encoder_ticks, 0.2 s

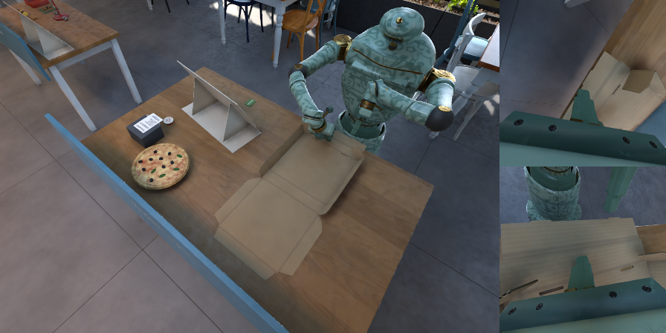R joints 104 16 -88 68 156 -110 80, 546 -23 18, -47 34 -81, -1 92 40, 0. L joints 118 18 -99 134 106 -118 85, 444 51 34, 50 5 -87, 82 31 49, 0. Torso joints 146. Base. Camera 1437 219 924, -46 -38 -80, -64 77 0
3227,2233,1052,2821,3824,794,2962,0,3390,2250,923,3576,3258,708,3018,0,146,0,0,2048

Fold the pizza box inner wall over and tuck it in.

3219,2231,1049,2820,3808,802,2958,0,3402,2183,881,3611,3214,662,2990,0,145,0,0,2048
